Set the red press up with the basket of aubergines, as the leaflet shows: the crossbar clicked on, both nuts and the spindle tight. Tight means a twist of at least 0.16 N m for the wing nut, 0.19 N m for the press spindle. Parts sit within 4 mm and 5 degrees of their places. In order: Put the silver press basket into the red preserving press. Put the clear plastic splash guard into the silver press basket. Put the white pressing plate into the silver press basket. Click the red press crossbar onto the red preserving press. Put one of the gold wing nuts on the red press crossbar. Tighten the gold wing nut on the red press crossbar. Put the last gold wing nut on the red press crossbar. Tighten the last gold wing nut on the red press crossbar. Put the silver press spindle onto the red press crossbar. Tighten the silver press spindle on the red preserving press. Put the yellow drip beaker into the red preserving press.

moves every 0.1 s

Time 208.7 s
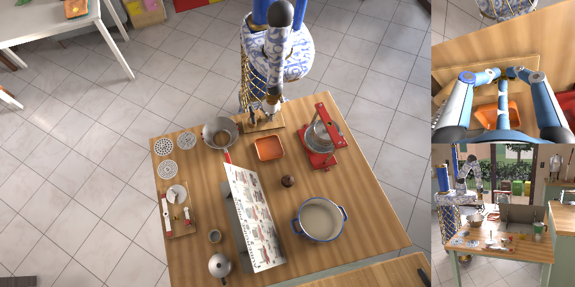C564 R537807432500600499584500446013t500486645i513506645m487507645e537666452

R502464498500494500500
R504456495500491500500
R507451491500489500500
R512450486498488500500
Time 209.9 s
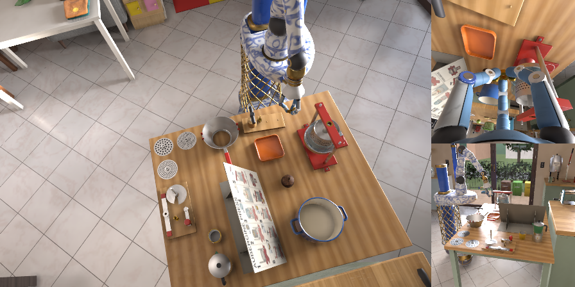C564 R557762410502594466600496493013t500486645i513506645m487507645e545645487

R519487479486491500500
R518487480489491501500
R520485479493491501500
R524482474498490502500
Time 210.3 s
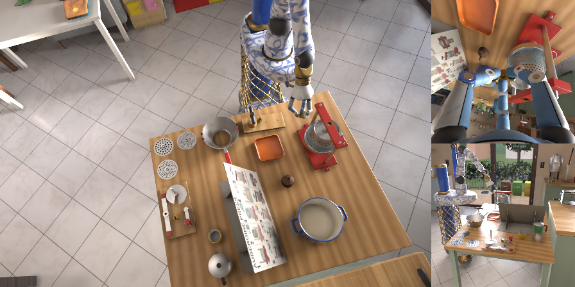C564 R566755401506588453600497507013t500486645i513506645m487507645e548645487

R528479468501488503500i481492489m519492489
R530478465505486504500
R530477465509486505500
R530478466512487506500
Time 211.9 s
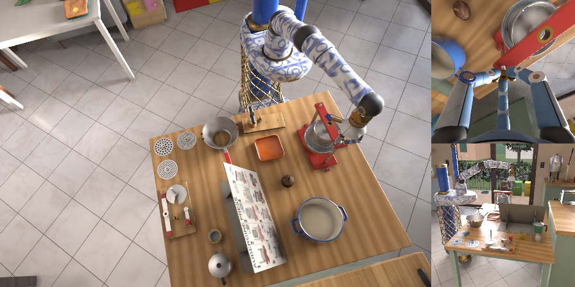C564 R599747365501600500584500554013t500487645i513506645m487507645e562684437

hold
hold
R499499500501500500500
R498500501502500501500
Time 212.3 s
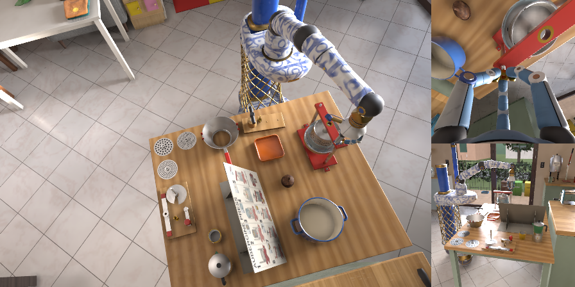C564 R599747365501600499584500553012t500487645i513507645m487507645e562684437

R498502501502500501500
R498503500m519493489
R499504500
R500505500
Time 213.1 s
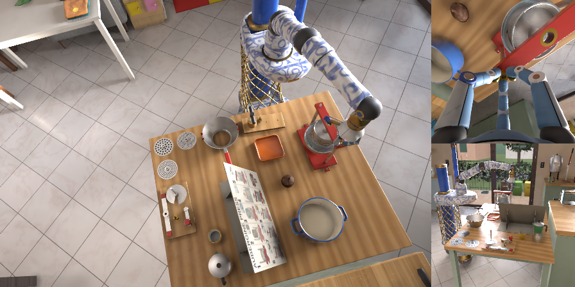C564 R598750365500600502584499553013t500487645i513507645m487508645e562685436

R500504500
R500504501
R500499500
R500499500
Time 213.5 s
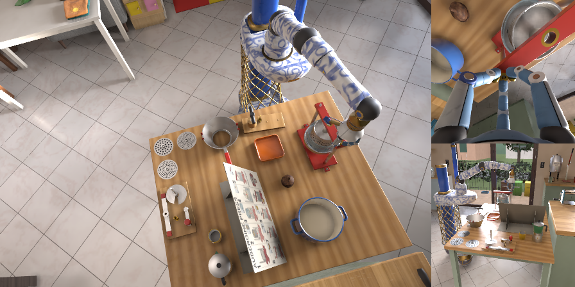C564 R598751365500600501584499553013t500487645i513507645m487508645e562685436

hold
Rt500510495i479493488m520492489
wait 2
Rt500506497i487495493m512495494
R500499501t500501499i498499499m502499499
Rt500499500i501500500m499500500
R500499501t500499500i501501500m499501500
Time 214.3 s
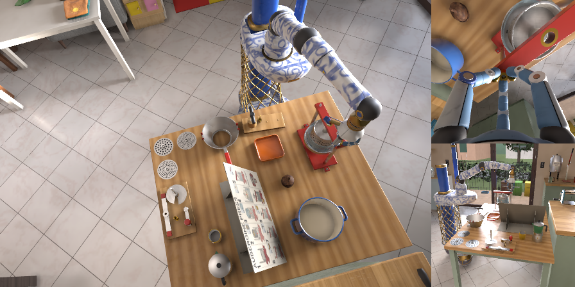C564 R598751365500600502584499554015t500486645i514507646m486508646e562685436

R503499503t500498500i501502500m499501500
R507499505t500498500i502502500m499501500
R509498507t500492500i507505500m494504500
R510499508t500486499i513510500m488507500
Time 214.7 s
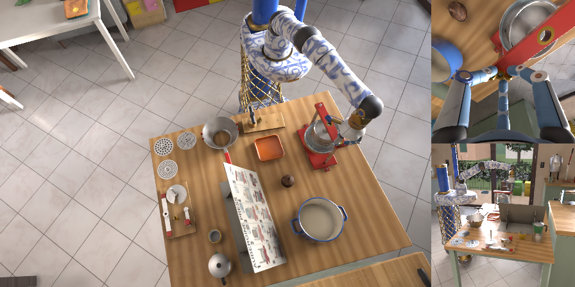C564 R599751366500600501585500553022t500480647i516508646m484509646e562684437

R510499508t500481499i519514500m484509501
R510499507499500500500t500478498i517511501m483510501
R509499507t500476498i515508501m483510501
R508499506t500482499i514507500m483509500
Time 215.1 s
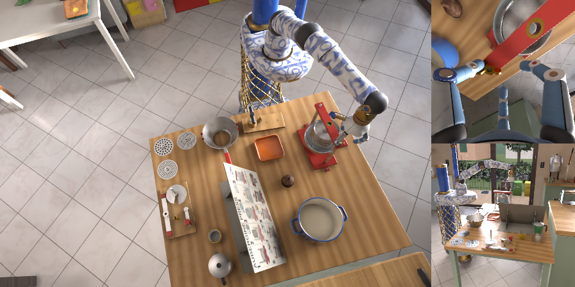C564 R604750369500600501584500554067t500455646i535521646m467519647e563682439

R508499506t500488501i515508500m484509500
R508499506t500493502i514508500m486508500
R505499504
hold
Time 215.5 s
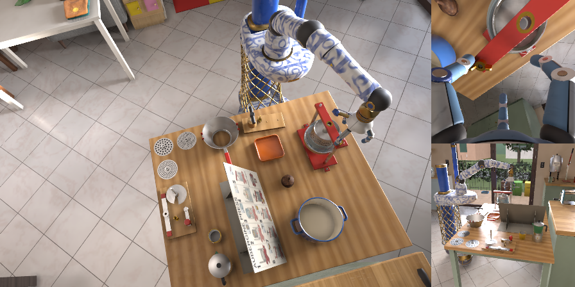C564 R607750372500600501584500554108t500437647i553531647m447531647e564681440

hold
hold
R502499510
R505500519
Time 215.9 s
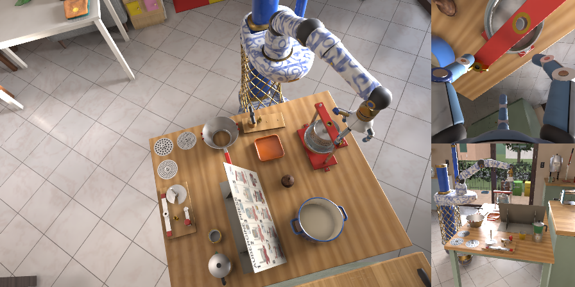C564 R608750374500600501585500553110t500437647i555532647m445532647e564679440

R512499519
R520500511
R522500497
R519500486
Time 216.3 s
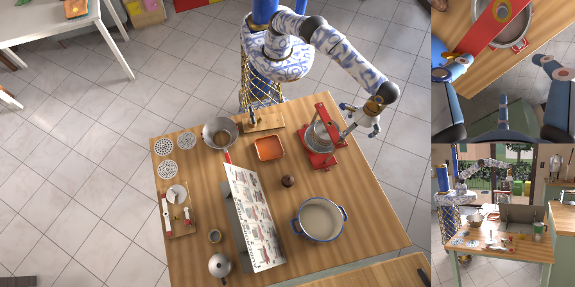C564 R615750377500600501585500553111t500436647i555532647m445532647e567678442

R509501479t500502500
R497501477
R485501482
R478500491
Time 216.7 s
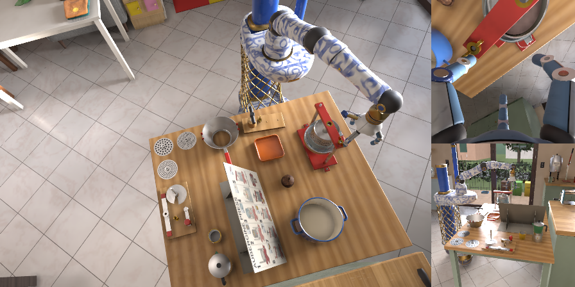C564 R613750369500600501585500553108t500440647i555532647m445532647e571687438

R476500504t500497500
R480500515t500496500
R492499522t500496500
R504499524t500497500
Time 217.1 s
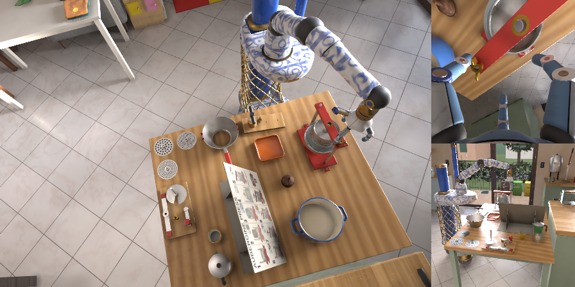C564 R607750375500600500584500554112t500435647i555532647m445532647e564678441

R516500517t500499500
R523500507t500502500
R523500493t500504500
R518500483t500506500
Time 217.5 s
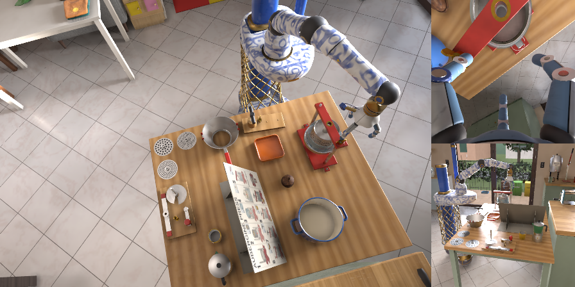C564 R615750377500600501585500553111t500435646i555532647m445532647e568679442

R506501475
R493501477
R482500486
R476501495t500497500
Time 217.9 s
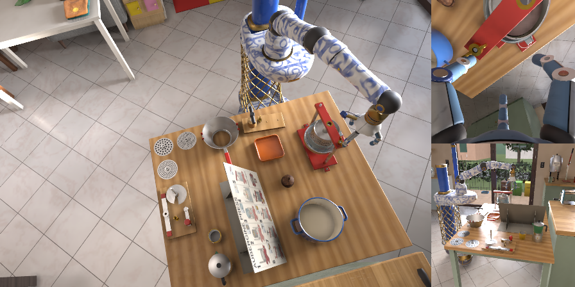C564 R614750369500600501585500553108t500440646i555532647m445532647e571687438

R478500508
R484499518t500496500
R496499523t500496500
R508500523
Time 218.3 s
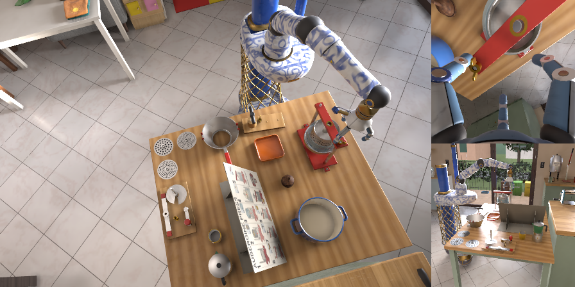C564 R608750376500600500584500554112t500434646i555532647m445532647e564678441

R519500514
R524500503t500503500
R521500490t500505501
R515500479t500506501
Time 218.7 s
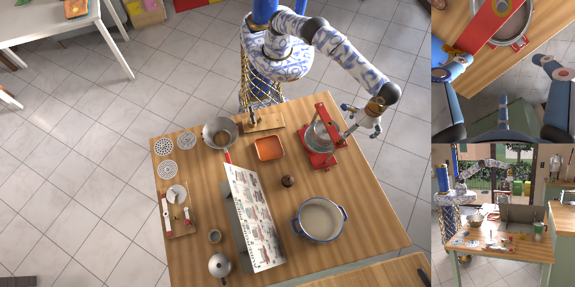C564 R616750376500600501585500553111t500436647i555532647m445532647e569680441

R501502476t500503500
R488501479
R479500489
R476500500t500496500
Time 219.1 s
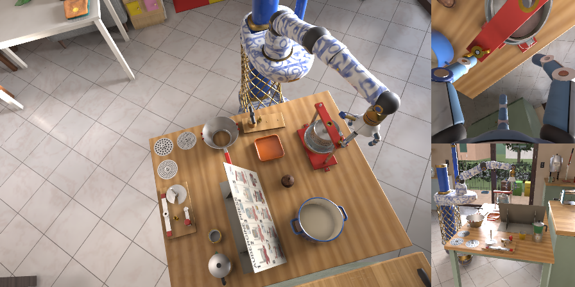C564 R611751369500600501585500553108t500441647i555532647m445532647e571686438

R481500512e475478508
R488499521t500495500
R500499524t500496499
R512499521
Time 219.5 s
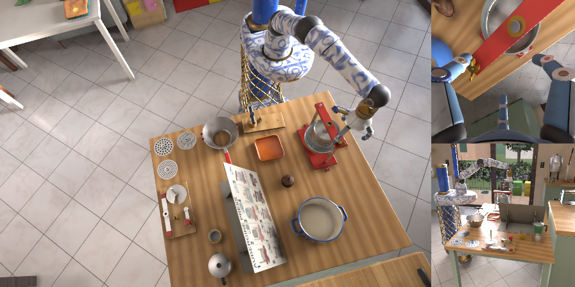C564 R608751377500600500584500554113t500433646i555532647m445532647e563677441

R521500510t500501500
R524500498t500504501
R519500487t500506501
R512501476t500506501
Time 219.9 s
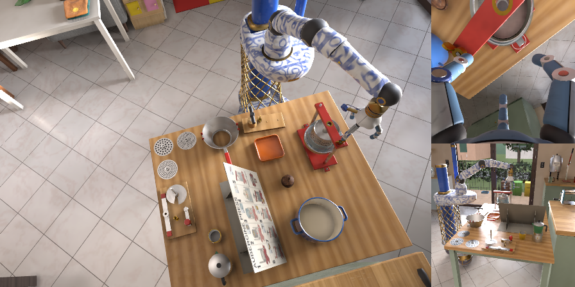C564 R616751375499600501585500553110t500437647i555532647m445532647e569681440

R498503475t500503500
R485501481
R478500493
R476500504t500497500
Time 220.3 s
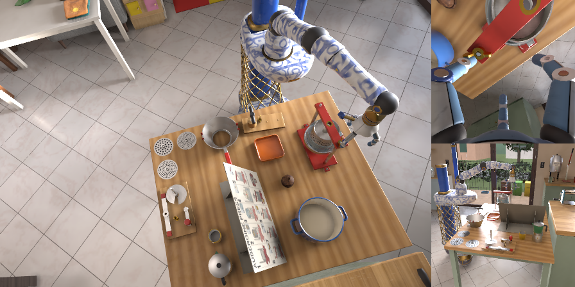C564 R611751369500600501584500554108t500441647i555532647m445532647e569686437

R483499515t500495500
R492499521
R497499516t500497500
Rt500499500
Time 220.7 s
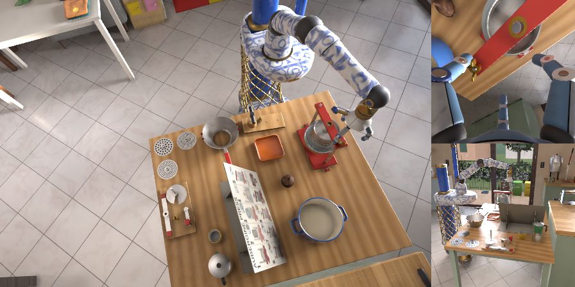C564 R607751375500600500584500554112t500435647i555532647m445532647e563677441

Rt500501500
hold
Rt500502500
Rt500503500
R501500501
Rt500504500
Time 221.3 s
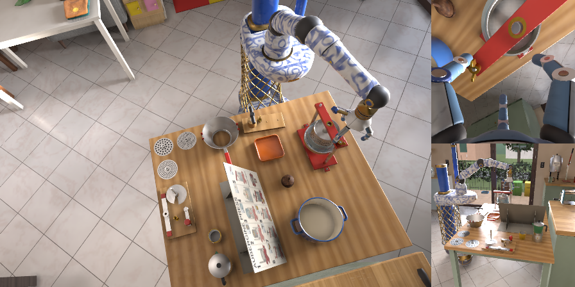C564 R607751375500600501584500554112t500435646i555532647m445532647e563677441

hold
R500500501t500504500
Rt500504500
Rt500504500
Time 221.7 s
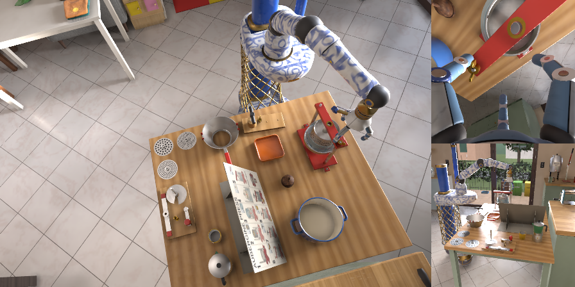C564 R607751376500600501584500553111t500436646i555532647m445532647e563677441

hold
hold
hold
R502499503t500503501
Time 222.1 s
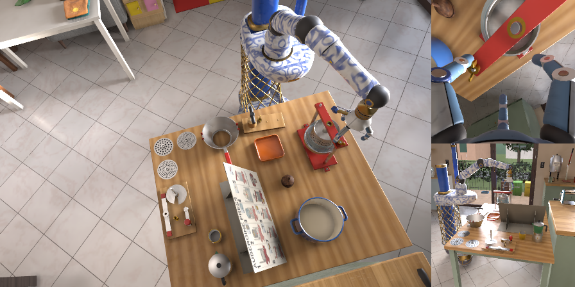C564 R607751376500600501585500553110t500437646i555532647m445532647e563677441

R504500506
R507500507
R508499507
R508499505
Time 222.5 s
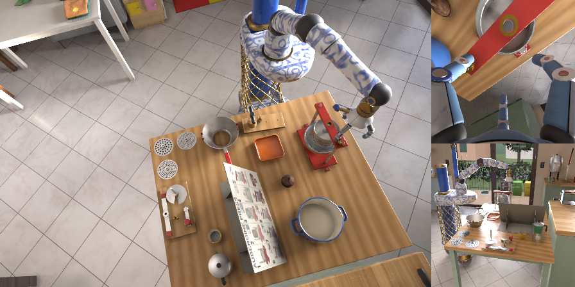C564 R609751378500600501585500553111t500436647i555532647m445532647e563676442

R509500503
R510500502
R511500500t500507501
R512500498t500510501
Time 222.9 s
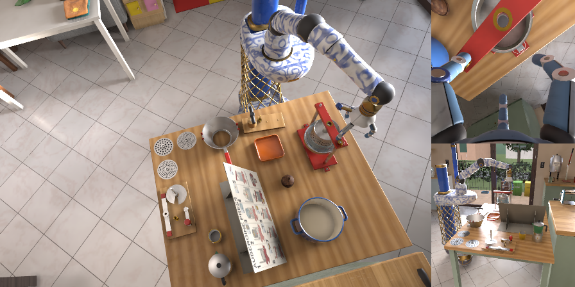C564 R612751379499600501585500553114t500431646i555532647m445532647e565677442

R512500497t500512501
R511500497t500514501
R509499498499497499500t500515501
Rt500517501
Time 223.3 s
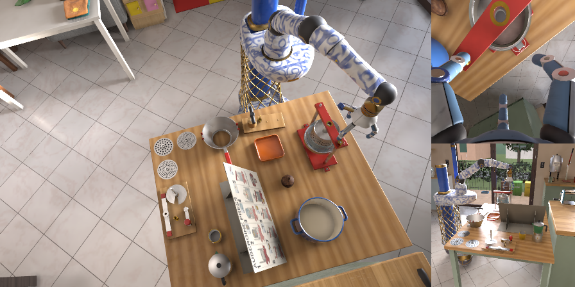C564 R613751378499600501586500550115t500430646i555532647m445532647e566678442

Rt500518501
R507499499t500519501
R502499501499494499500t500520501
R497498503499492499500t500520501
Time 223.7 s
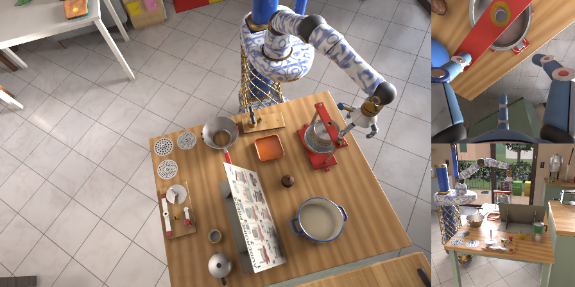C564 R612751378500600500586500551113t500433646i555532647m445532647e565677442

R498491502t500520501
R501481502t500513501i503502500m497502500
R503471501498498499500t500503502i508505500m492505500
R502465501495499498500t500498502i508505500
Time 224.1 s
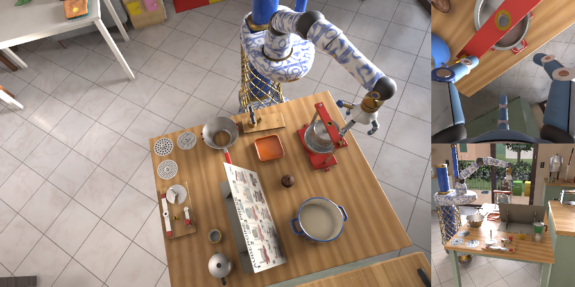C564 R612744379501600499583499555110t500445648i558534647m442534647e564673445

R494468504493501497500t500486500
R488472508490503495500t500486498m498501499
R479478515488505494500t500489498
R469484523487506493500
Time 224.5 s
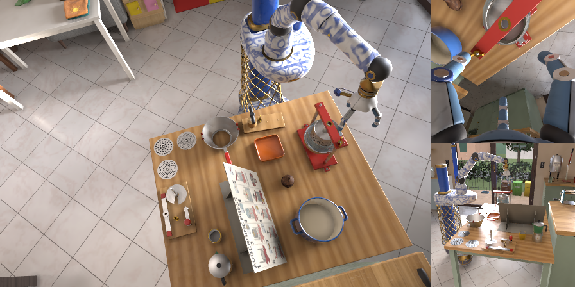C564 R607733382507599485586502551128t500429647i563537647m437536647e556660457

R461494529487507493500
R456503532486508493500
R455508535486508494500
R455509535488509496500
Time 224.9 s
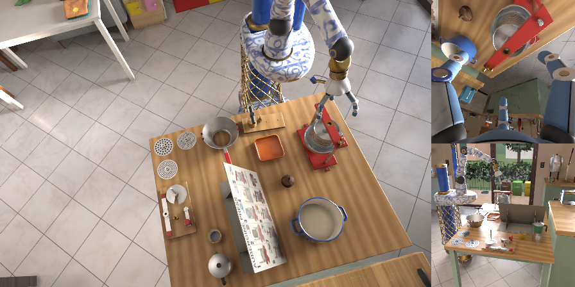C564 R592732392514593465591502542130t500427647i563537647m437537646e549645486

R456508533495510499500
R456508531503510501500
R457510531509509502500
R457513530513509503500
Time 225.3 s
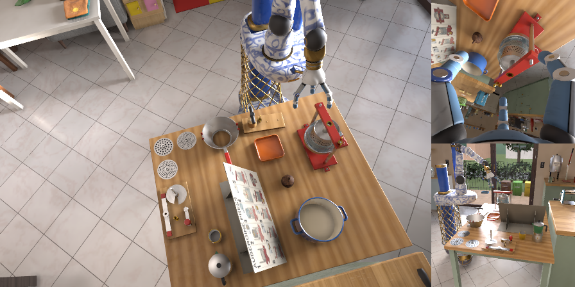C564 R570736408509591460596503527130t500427647i563537647m437537646e554642504

R458517530513510503500
R461521527511510502500
R468521523509508501500
R475521518509507500500
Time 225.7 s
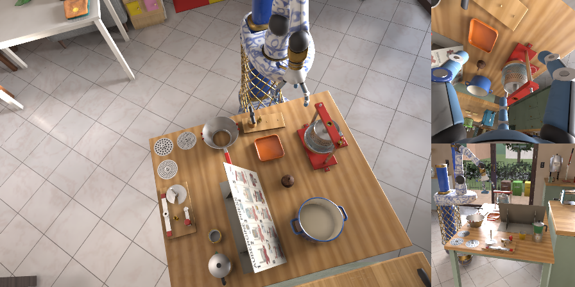C564 R554745419502596473599502514130t500427647i563537647m437537646e553642505

R477524515512506500500
R478529515514506499500
R478538514514507497500
R480545514512508497500
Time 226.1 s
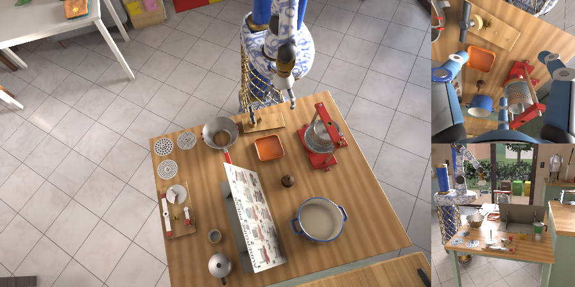C564 R544757426503600491600497504130t500427647i563537647m437537646e545643494

R483550511509508496500e465515460
R488552508506508496500
R492553505503507497500
R496553504501506497500
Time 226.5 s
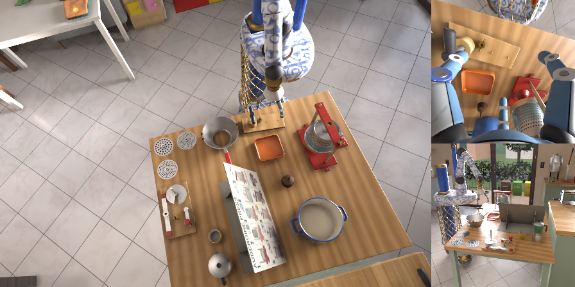C564 R538780430509600501599491492130t500427647i563537647m437536646e531651475

R499548502
R500539501500501500500
R500527501
R500517501
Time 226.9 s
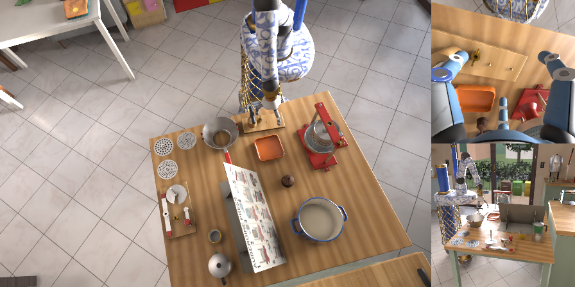C564 R538797430511599501599490489130t500427647i563537647m437536646e526661461

R500507500
hold
hold
hold
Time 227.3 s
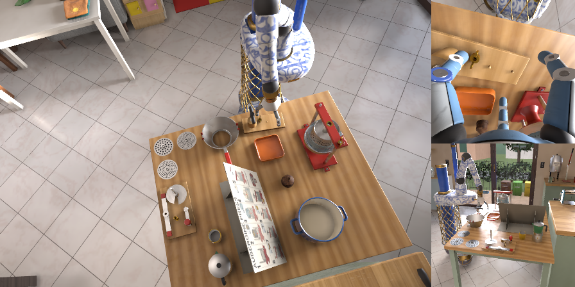C564 R538799430510599501599490489130t500427647i563537647m437536646e526662460

hold
R500500500
R500503500500501500500
R499507500501503500500
R499511500501503500500
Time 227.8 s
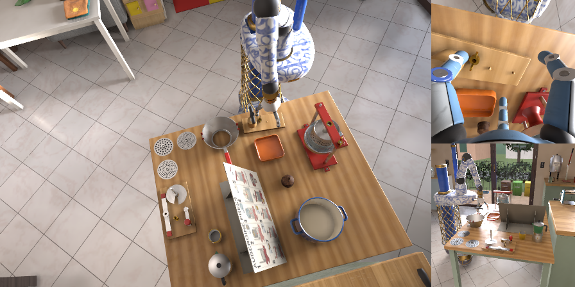C564 R538801430510599501599490487130t500427647i563537647m437536646e526663458

R500514501500502500500
R500513501500501500500
R500510500
R502506497
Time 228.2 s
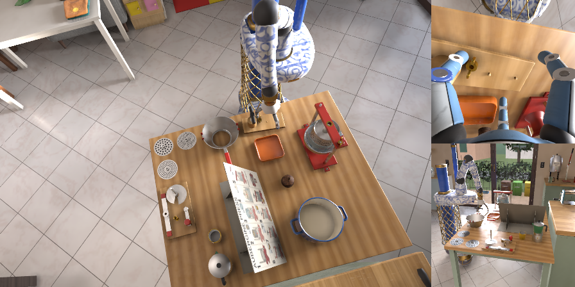C564 R538806430510599501598490485130t500427647i563537647m437536646e526667454

R505502493
R507500490
R508500489
R509500489
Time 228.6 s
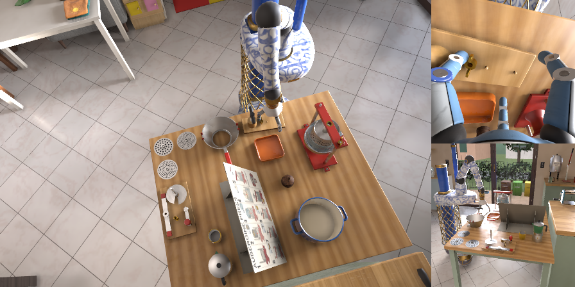C564 R541807426510599501598490485130t500427647i563537647m437536646e528668452

R509500490
R508499490
R506499492
R503495496
